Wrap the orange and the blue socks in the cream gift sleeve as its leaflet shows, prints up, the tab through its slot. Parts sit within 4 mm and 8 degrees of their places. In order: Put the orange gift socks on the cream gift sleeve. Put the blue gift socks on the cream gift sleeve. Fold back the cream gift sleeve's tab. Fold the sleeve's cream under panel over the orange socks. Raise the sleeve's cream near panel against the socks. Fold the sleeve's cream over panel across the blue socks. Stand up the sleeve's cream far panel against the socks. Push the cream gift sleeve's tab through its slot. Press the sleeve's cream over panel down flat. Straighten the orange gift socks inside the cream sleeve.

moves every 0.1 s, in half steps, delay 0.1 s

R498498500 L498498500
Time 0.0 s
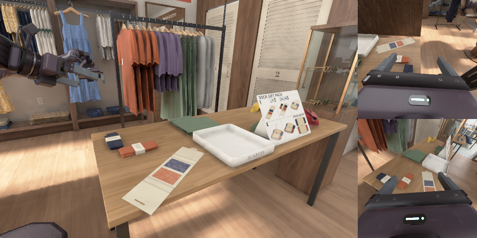C520 R430523388555539574583474451110e368539282 L390538476545538419412504453110e283528517

R496494499 L498494500
R496482499e502480500 L496482499e504484499
R498466500e500464500 L496466499e502466500
R496454499e502452500 L497454497e504454501
R496446499e506448500 L496446499e506452500
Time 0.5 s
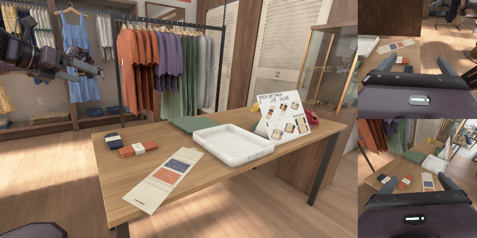C520 R430516388555539574583474451110e368533282 L390531476545538419412504453110e283521517

R498446500e508446500 L498446500e506452500
R498456500e504454499 L498456500e504458499
R498462500e502460500 L498462500e504462499
R498458500e500458500 L498460500e504460499
R496456499e500454500 L496456499e504456499
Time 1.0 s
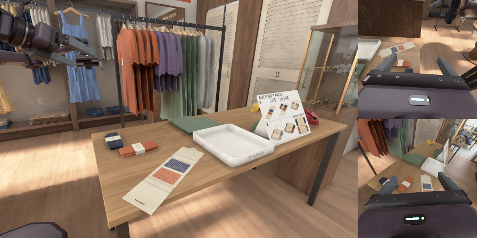C520 R431504388555539574583474451110e369521282 L390518476545538419412504453110e284510518

R496460499e498456500 L496460499e502458500
R496474499e494466499 L496474499e502466500
hold
R498498500 L498498500
hold
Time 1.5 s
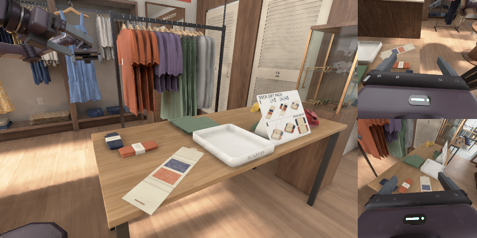C520 R430499388555539574583474451110e368514282 L389513476545538419412504453110e283503517

hold
R496496499
hold
B504499496
B511496489
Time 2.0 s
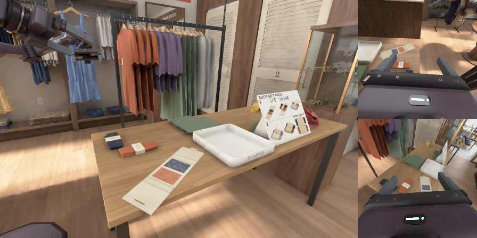C520 R430498388556539573583474451110e368514282 L390512476545538419412504453110e284503518

B518494481
B525491474
B531489468
B536486463
B541485458
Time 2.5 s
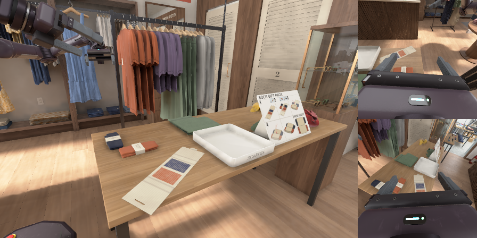C520 R446498377563539567577474442110e372514277 L415513468536538415407504463110e314503521

B545483453
B547482450
B549481448
B551480446
B551480446
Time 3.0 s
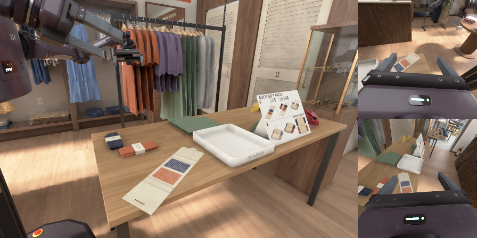C520 R469498352575539554565474429110e378514268 L456513448519538409402504481110e367503519

B550481447
B548482449
B546483453
B542484457
B537486461
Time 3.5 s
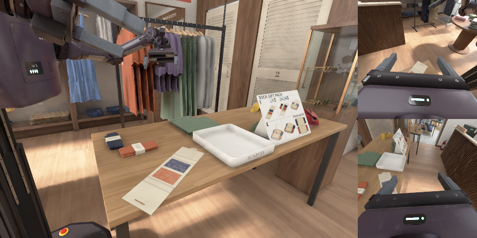C520 R487498323584539539550474418110e381515259 L492513420502538407400504500110e418503507

B532489466
B526491473
B520493479
B513495487
B506498494
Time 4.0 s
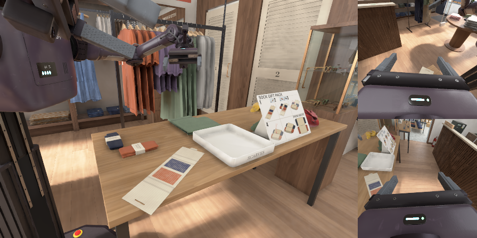C520 R494498307587539531542474413110e382515254 L508513403493538408401504509110e442503497

hold
hold
hold
hold
hold
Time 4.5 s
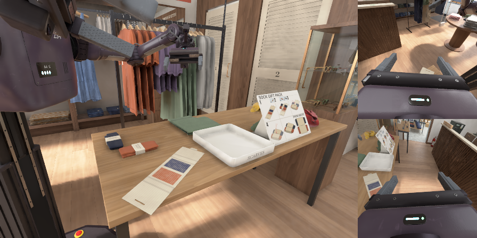C520 R493498308587539530542474413110e383514254 L508513403493538408401504510110e443503497

hold
hold
hold
hold
hold
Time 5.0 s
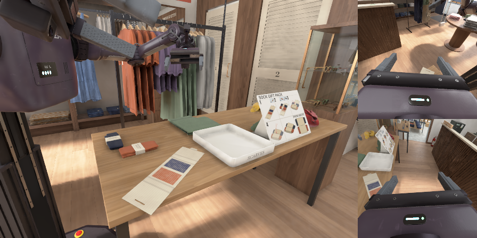C520 R493498307587539530542474413110e383514254 L508513403493538408401504510110e443503497

R498500500
R500502498502500500500
R501504496504502501500
R503508495506504501500
R504512491508506502500e501512502
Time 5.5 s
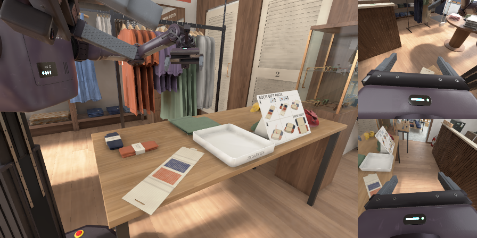C520 R494500306587539530541477412110e382515254 L508513403493538408401504510110e443503497

R507516487512506503500e503520505
R510520486514506503500e500522506
R512526486516508504500e500524508
R514532487517508504500e499528510
R515538489519508505500e501532513
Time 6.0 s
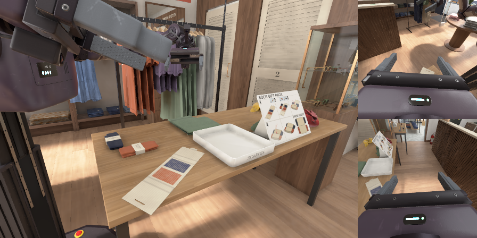C520 R498507303588538530536490407110e382522256 L508513403493538408401504510110e443503497

R517542492519510505500e502536515
R519550497521510507500e506536516
R520554503525510508500e510538519
R520560509526508511500e511542521
R522566520526508511500e515544524
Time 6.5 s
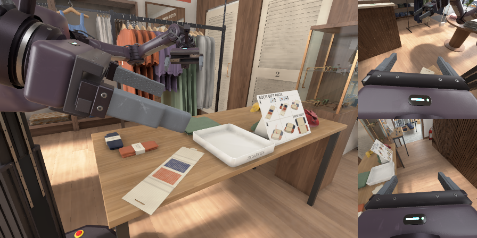C520 R504521302587539530527514405110e383533262 L508513403493538408401504510110e443503497

R523570531526508511500e518546527
R523574539526506513500e523546531
R524576551525506515500e527546534
R525580564525506517500e530544536
R521580580524502518500e535544540
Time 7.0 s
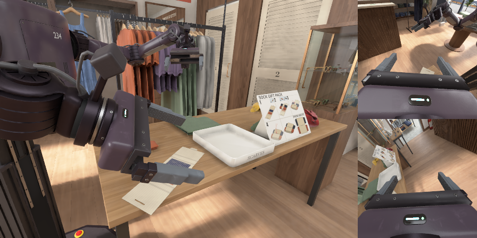C520 R512543315584542535517540410110e389546271 L508513403493538408401504510110e443503497

R517578595524500518500e539544543
R513576613522498518500e540542545
R505572627518496519500e545540551
R498566638515492520500e548534553
R490562648512490519500e550530554
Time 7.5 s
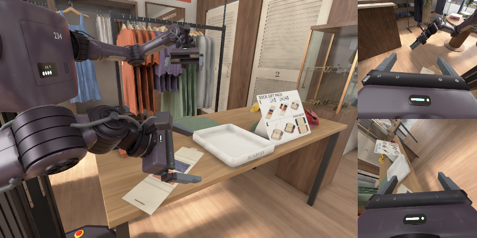C520 R515563347574550546510559420110e400557284 L508513403493538408401504510110e443503497

R480558652507490520500e550526554
R467554655505488520500e552522556
R457548654501484519500e552516556
R447544654496482516500e552510556
R438538649493482513500e552506556
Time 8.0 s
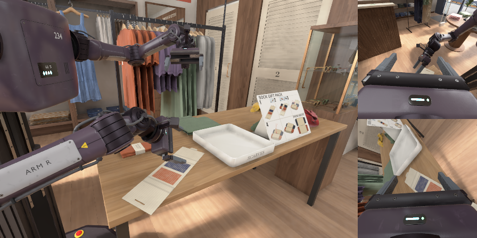C520 R506578390557560556509563423110e413563299 L508513403493538408401504510110e443503497

R428534639489482512500e550504556
R420532628485482509500e548500555
R417530615484480504500e544496554
R414530602483480502500e543492552
R414528588480482499500e541490551
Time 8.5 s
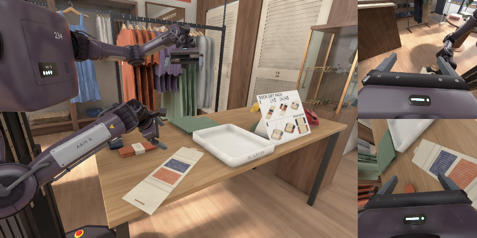C520 R485588424543572555520552417110e425562314 L508513403493538408401504510110e443503497

R418528572479482495500e537488551
R423528559479482493500e533486548
R429528546479484493500e530486545
R433528535480486491500
R442528525480488489500
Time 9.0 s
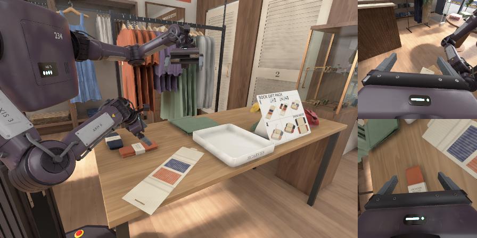C520 R465596440540579546536532412110e435558326 L508513403493538408401504510110e443503497

R450526516481488487500
R458524510481488485500
R466520506483490485500
R473518501486492488500
R478516499488494489500
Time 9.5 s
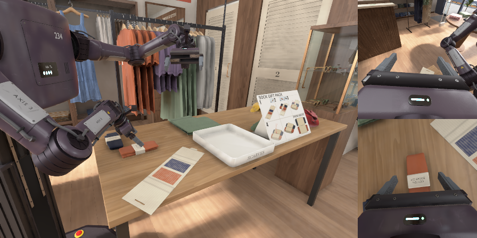C520 R454603443547580536547512413110e440554334 L508513403493538408401504510110e443503497

R483514496488496489500
R486512497490496491500
R488508497494496492500
R493506496495496495500
R495502497497498497500
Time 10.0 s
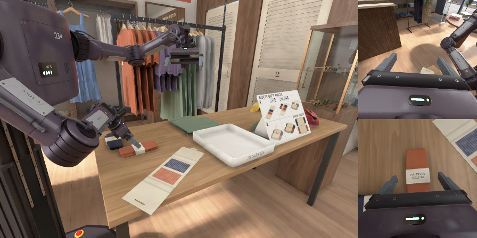C520 R451606443552579532551501414110e442552338 L508513403493538408401504510110e443503497

R497500497
hold
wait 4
R497498497
hold
R497498497
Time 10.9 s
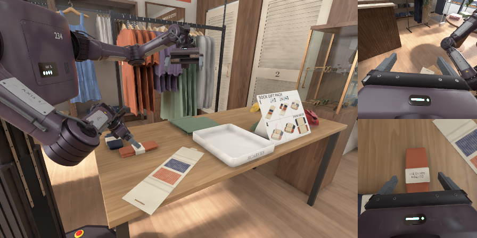C520 R451606442553579531551500414110e442552338 L508513403493538408401504510110e443503497

hold
hold
R499506498500500498494
R498514500500500498490
R503522503
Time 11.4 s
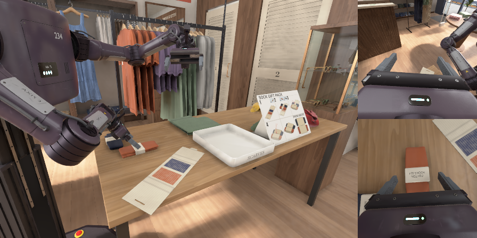C520 R451608442553579531551500414110e442551339 L508513403493538408401504510110e443503497

R509528506
R516532508
R518530511502502500500
R514522510
R509516504
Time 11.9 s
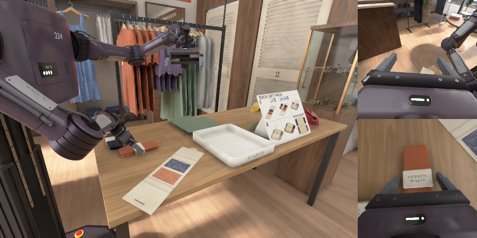C520 R455616445553579531550500414100e442550342 L508513403493538408401504510110e443503497

R504508501
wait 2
R499498498500500500460
R499498498500500500460
R499498498500500500460
hold
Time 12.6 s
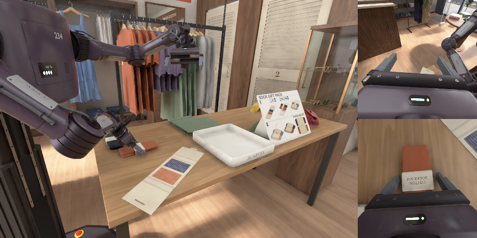C520 R456617445553579531550500414095e442550343 L508513403493538408401504510110e443503497

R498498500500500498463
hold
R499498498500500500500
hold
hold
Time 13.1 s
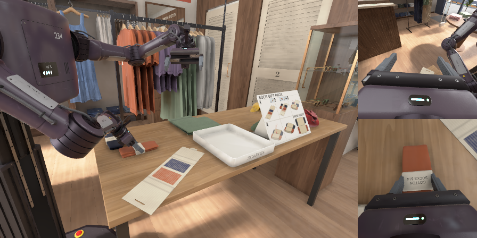C520 R456617445553579531550500414066e443550343 L508513403493538408401504510110e443503497

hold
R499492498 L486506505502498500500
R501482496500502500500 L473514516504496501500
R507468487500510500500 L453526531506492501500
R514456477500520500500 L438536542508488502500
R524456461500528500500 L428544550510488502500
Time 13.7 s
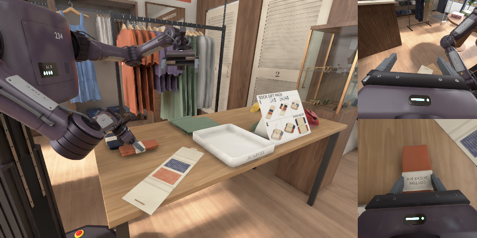C520 R458612444555579529546500411067e442551341 L501517408497541409400503505110e431504504

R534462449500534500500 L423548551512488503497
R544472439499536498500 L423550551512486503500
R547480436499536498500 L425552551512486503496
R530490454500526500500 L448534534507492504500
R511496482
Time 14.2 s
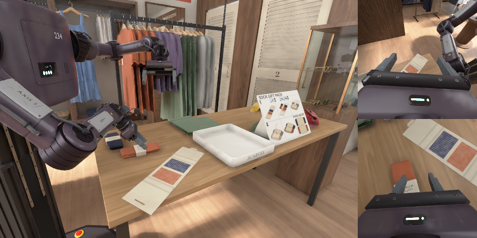C520 R468604429561579510516500401058e441553334 L481531423507550414400500492106e402494513

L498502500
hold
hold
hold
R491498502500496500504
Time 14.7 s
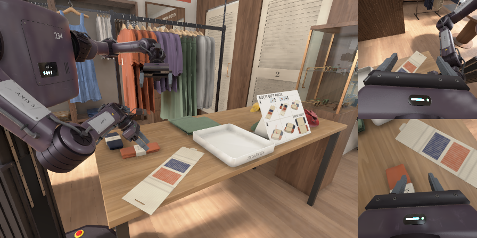C520 R469604429561579509514500401058e441553334 L481532424506550414400499492106e402494513

R484500506500492500516
R474502512500488500500
R467502518500484500528
R461504523500480500500
R459506525500478500511
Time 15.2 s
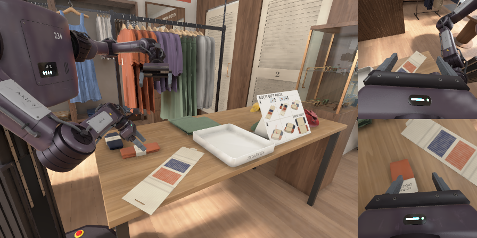C520 R463605432560579515525500403086e441553335 L481532424506550414400499492106e403494513

R463510526500478500500
R467512523502482500503
R477510517502488500500
R489508510500492500500
R495504503
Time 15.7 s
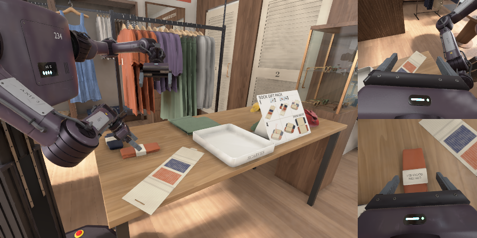C520 R455608439556579525540500408100e442552338 L481531424506550414400499492106e403494513

hold
hold
R500504502
R502512507500498500500
R508518510
